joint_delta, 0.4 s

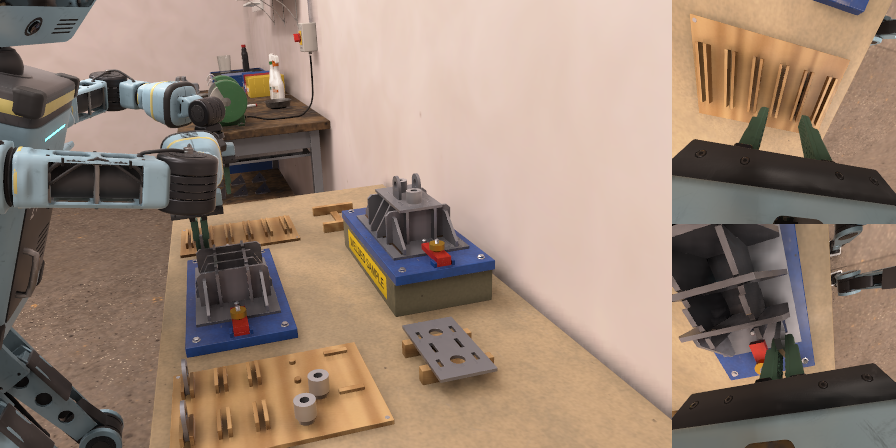R joints 100 -4 -93 91 -102 89 6, 374 107 82, 0 -1 -100, -100 1 0, 5. L joints 126 72 -113 114 91 -79 -49, 427 381 130, 0 -1 -100, -100 -1 0, 43. Torso joints 447. Base. Camera 411 -1134 536, 20 92 -33, 97 -24 -7

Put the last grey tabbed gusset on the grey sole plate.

R482499482490480481497495 B500500500
